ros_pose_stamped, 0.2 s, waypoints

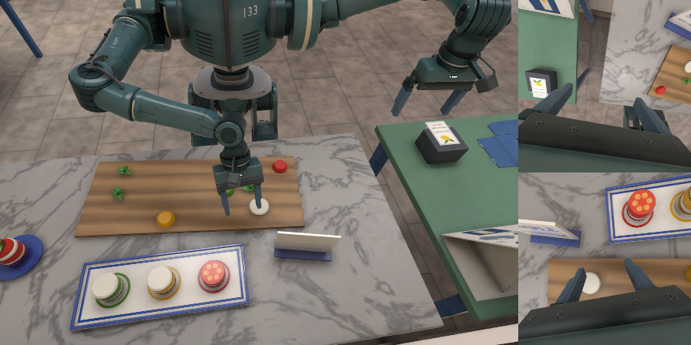R 532 24 959, 41 9 -91, 20 -98 0, 70. L 400 448 1149, 0 0 -100, 0 -100 0, 110. Base. Camera 870 27 1585, -57 6 -82, 6 100 3
right_pose: {position: {x: 0.5317, y: 0.0244, z: 0.9586}, orientation: {x: -0.972, y: -0.100, z: -0.213, w: 0.023}}
right_gripper: {position: 0.0698}
left_pose: {position: {x: 0.3995, y: 0.4480, z: 1.1489}, orientation: {x: -1.000, y: 0.000, z: 0.000, w: 0.000}}
left_gripper: {position: 0.1100}
base: {forward: 0.0000, left: 0.0000, turn_left: 0.000}

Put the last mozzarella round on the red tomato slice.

right_pose: {position: {x: 0.5036, y: 0.0604, z: 0.9390}, orientation: {x: -0.971, y: -0.113, z: -0.210, w: 0.027}}
left_pose: {position: {x: 0.3996, y: 0.4480, z: 1.1489}, orientation: {x: -1.000, y: 0.000, z: 0.000, w: 0.000}}
base: {forward: 0.0000, left: -0.0002, turn_left: 0.000}
